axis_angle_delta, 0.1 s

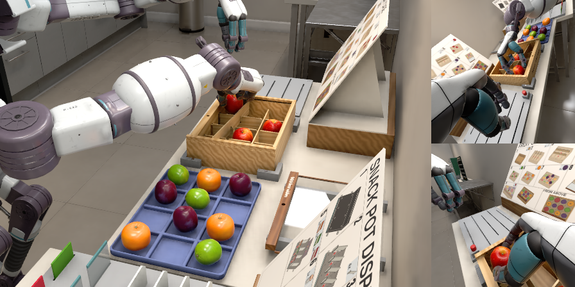R 817 225 880, -39 44 -81, 75 66 -1, 26, tips 22 26 153, 22 89 154, 9 55 78. L 745 436 961, 0 0 -100, -71 71 0, 16, tips 22 -40 153, 34 -76 155, 9 -76 154. Base. Camera 1154 -966 1459, -27 82 -50, 95 31 -1

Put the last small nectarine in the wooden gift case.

right position: -0.1 0.0 -1.2; rotation: -0.97 -0.25 -0.03 0.1; gripper: 1.1; thumb: 0.0 1.0 -0.2; index: 0.2 -1.1 -0.2; middle: 0.0 0.0 0.0
left position: 0.0 0.0 0.0; thumb: 0.0 0.0 0.0; index: 0.0 0.0 0.0; middle: 0.0 -0.1 0.0
base: 0.0 0.0 0.0
